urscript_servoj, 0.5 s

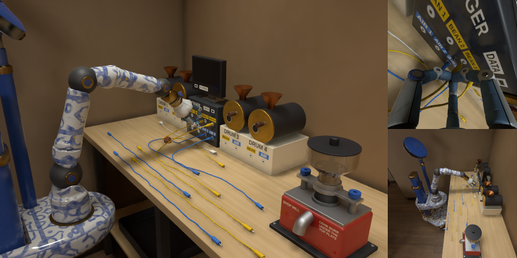R joints -7 11 -3 98 -5 28 72, 651 27 107, 69 -1 -73, 31 -90 30, 1, tips 0 -10 133, 5 3 130, -8 6 134. Torso joints 277. Base. Camera -171 -1165 599, 52 78 -34, 83 -56 -1
servoj([-0.1160, 0.1966, -0.0554, 1.7055, -0.0870, 0.4864, 1.2479])
rq_move(253)
set_thumb([0.000, -0.010, 0.133])
set_index([0.005, 0.003, 0.130])
set_middle([-0.008, 0.006, 0.134])
set_torso([0.277])
set_base([0.000, 0.000, 0.0000])

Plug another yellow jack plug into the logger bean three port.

servoj([-0.1101, 0.2178, -0.0541, 1.6837, -0.0795, 0.4856, 1.2390])
rq_move(255)
set_thumb([0.000, -0.003, 0.129])
set_index([0.001, 0.001, 0.128])
set_middle([0.000, -0.001, 0.127])
set_base([0.000, 0.000, -0.0001])
